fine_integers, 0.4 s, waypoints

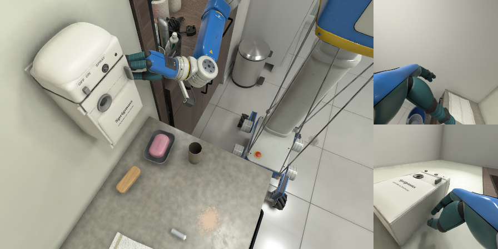R 453 -551 338, 52 -84 -14, 25 -1 97, 4, tips 15 34 124, 17 63 127, 6 43 70. L 532 119 580, 39 -76 -53, -86 -50 10, 96, tips 15 12 123, 21 -106 124, 4 -106 125. Base. Camera 712 -254 740, -42 -20 -88, -41 91 -1
45313,-55072,33753,15990,6375,2605,420,1490,3377,12446,1653,6267,12702,630,4327,6977,53182,11923,57977,20656,-11100,10745,9600,1515,1193,12311,2122,-10563,12425,407,-10616,12530,0,0,0

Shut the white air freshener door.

39185,-51475,36222,15982,6367,2601,4245,1503,712,12388,1511,8632,12556,629,4334,7376,52935,11938,58078,20642,-11104,10772,9600,1514,1193,12311,2123,-10561,12426,407,-10614,12531,10,8,-2
